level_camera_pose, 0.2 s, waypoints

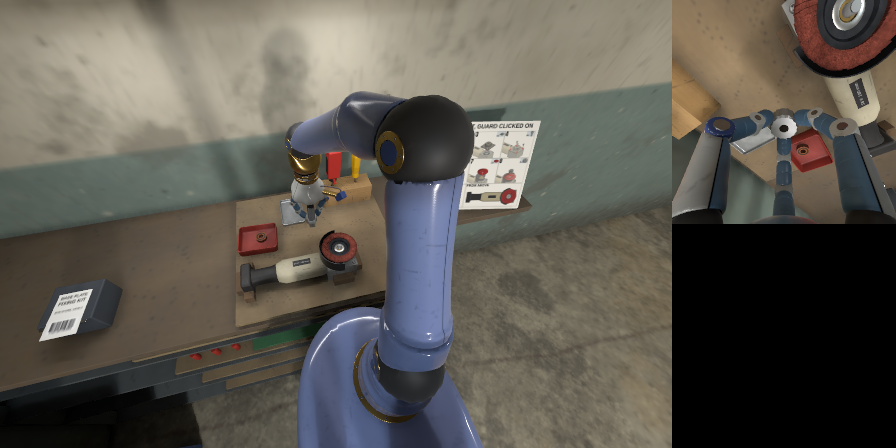R -73 556 469, -1 100 1, -76 0 -65, 27, tips 0 -22 146, 19 11 146, -18 11 146. Base. Head -14 52. Camera 697, 0 78 62, 100 0 0
R482639367499600501424500435027t500500500i500500500m500500500 B500500500 E500500

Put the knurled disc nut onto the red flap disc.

R489634357499600500446500416013t500511495i484491492m514492493 E499500
